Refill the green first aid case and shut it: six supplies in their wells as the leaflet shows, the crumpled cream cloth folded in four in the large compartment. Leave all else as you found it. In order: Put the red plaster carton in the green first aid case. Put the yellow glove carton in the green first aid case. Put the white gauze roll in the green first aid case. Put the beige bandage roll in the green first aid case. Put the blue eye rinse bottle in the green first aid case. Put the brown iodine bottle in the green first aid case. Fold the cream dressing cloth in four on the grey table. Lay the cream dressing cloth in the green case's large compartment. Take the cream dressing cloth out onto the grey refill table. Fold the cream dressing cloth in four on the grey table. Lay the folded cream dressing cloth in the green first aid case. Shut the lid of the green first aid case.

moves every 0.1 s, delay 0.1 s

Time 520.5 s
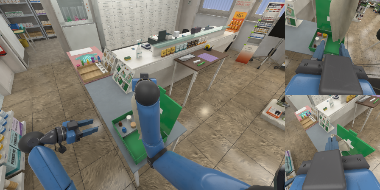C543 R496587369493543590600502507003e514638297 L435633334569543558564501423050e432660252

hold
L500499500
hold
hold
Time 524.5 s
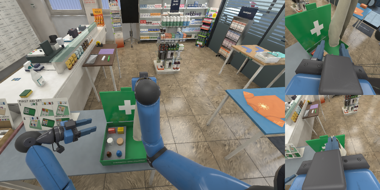C543 R496586369493542590600500508003e513637298 L434632333570542558564500423050e431660253

hold
hold
hold
hold
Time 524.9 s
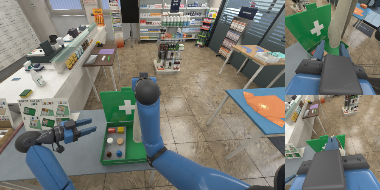C543 R496586369493543590600500508003e514637298 L434632333570542558564500423050e431660253

hold
R501501500 L501501500
R500507500e500507500 L500507500e500507500
R499515499e499515501 L499515500e500516500
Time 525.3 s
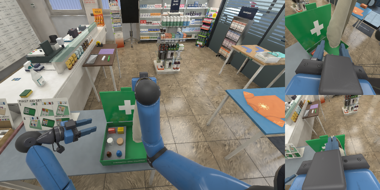C543 R496586369493542590600500508003e513637298 L434632334570542558564500423050e431660253

R499521500e500522499 L499522500e500521499
R500524500e502524497 L500525500e502521497
R501524500e502523497 L501524500e502521497
R501521500e501521500 L501520499e500520500
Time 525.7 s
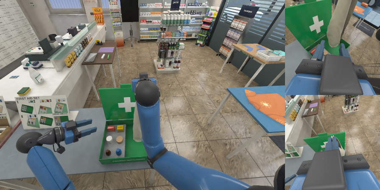C543 R496587369493543590600500508003e514637297 L434634333570542558564500423050e432659252

R501518499e499519502 L500517499e499520502
R500513499e496515505 L500512500e496519504
L500505500
hold
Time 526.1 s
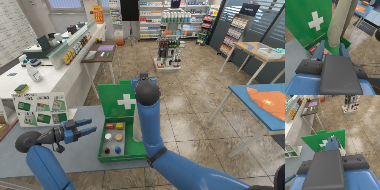C543 R496586369493543590600500508003e514637298 L434632334569542558564500423050e431659253

hold
hold
hold
hold
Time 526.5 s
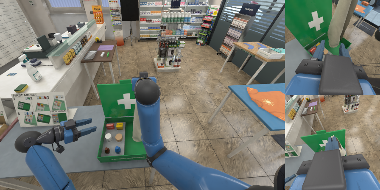C543 R496586369493542590600500508003e513637298 L434632333570542558564500423050e431660253

hold
hold
hold
hold
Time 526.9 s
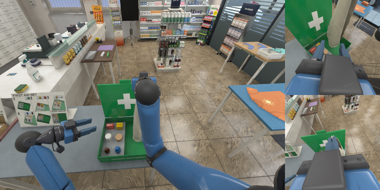C543 R496586369493543590600500508003e513637298 L434632333570542558564500423050e431660253

hold
hold
hold
hold
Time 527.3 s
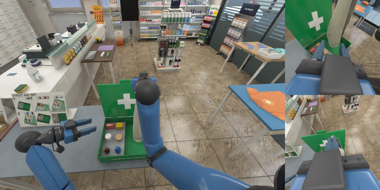C543 R496586369493542590600500508003e513637298 L434632333570542558564500423050e431660253

hold
hold
hold
hold
